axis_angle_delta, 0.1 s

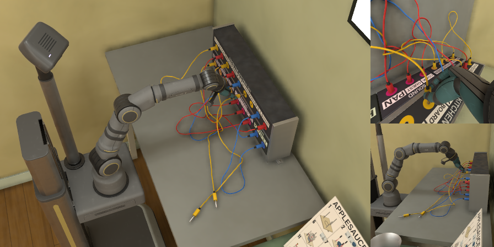R 615 41 167, 72 -30 -63, 0 90 -43, 2, tips 13 29 104, 13 50 105, 5 38 53. Base. Camera 9 -1135 1580, 20 61 -77, 94 -34 -2

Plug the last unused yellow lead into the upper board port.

position: 0.4 0.0 0.0; rotation: 0.21 -0.87 -0.45 0.1; gripper: 0.0; thumb: 0.1 1.2 -0.4; index: 0.2 -1.2 -0.4; middle: 0.0 -0.1 0.1
